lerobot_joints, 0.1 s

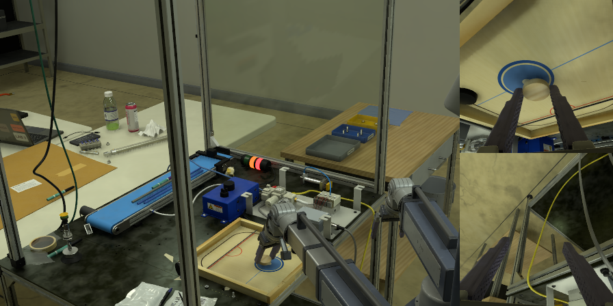R joints 52 4 4 0 -64 0, 364 -574 24, 27 -34 -90, 79 61 0, 80. L joints -37 74 103 -5 -60 9, 614 -238 32, 44 -24 -87, 49 87 0, 40. Torso joints 539. Camera -259 1033 1032, 57 -73 -39, -80 -60 -5
{"right_j1.pos": 52.1, "right_j2.pos": 3.8, "right_j3.pos": 3.8, "right_j4.pos": 0.1, "right_j5.pos": -64.2, "right_j6.pos": 0.1, "right_grip.pos": 100, "left_j1.pos": -37.2, "left_j2.pos": 74.1, "left_j3.pos": 103.2, "left_j4.pos": -4.6, "left_j5.pos": -60.3, "left_j6.pos": 9.4, "left_grip.pos": 50, "t1.pos": 539.1}

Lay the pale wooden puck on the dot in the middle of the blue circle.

{"right_j1.pos": 52.1, "right_j2.pos": 3.9, "right_j3.pos": 3.9, "right_j4.pos": 0.1, "right_j5.pos": -64.2, "right_j6.pos": 0.1, "right_grip.pos": 100, "left_j1.pos": -38.3, "left_j2.pos": 83.3, "left_j3.pos": 112.4, "left_j4.pos": -4.5, "left_j5.pos": -64.7, "left_j6.pos": 10.3, "left_grip.pos": 38, "t1.pos": 539.1}
